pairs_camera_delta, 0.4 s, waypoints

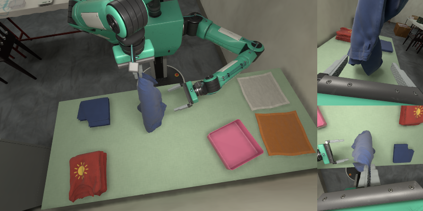R -74 -111 504, -2 43 90, -95 27 -15, 4. L 77 -32 759, -90 35 24, -23 -88 40, 110. Base. Camera 947, -6 -40 -91

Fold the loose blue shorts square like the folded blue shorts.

R: position x=+0 y=+0 z=+0 grip=+2 | L: position x=+0 y=+0 z=+0 | base forward=+0 left=+0 turn_left=+0.0
